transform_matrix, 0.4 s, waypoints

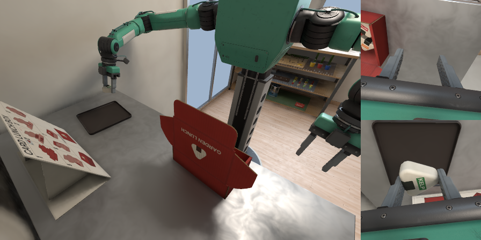R 607 -460 150, 26 3 -96, -11 99 0, 56. L 454 411 185, 20 -14 -97, 4 99 -13, 60. Base. Camera 940 350 570, -58 -54 -62, -68 73 0
right matrix: -0.959 -0.109 0.261 0.607 -0.106 0.994 0.028 -0.460 -0.262 -0.001 -0.965 0.150; gripper: 0.056
left matrix: -0.979 0.039 0.198 0.454 0.011 0.990 -0.139 0.411 -0.202 -0.134 -0.970 0.185; gripper: 0.060
base: 0.000 0.000 0.000

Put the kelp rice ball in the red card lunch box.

right matrix: -0.962 -0.086 0.257 0.530 -0.083 0.996 0.023 -0.356 -0.258 0.000 -0.966 0.187; gripper: 0.055
left matrix: -0.979 0.039 0.198 0.454 0.011 0.990 -0.139 0.411 -0.202 -0.134 -0.970 0.186
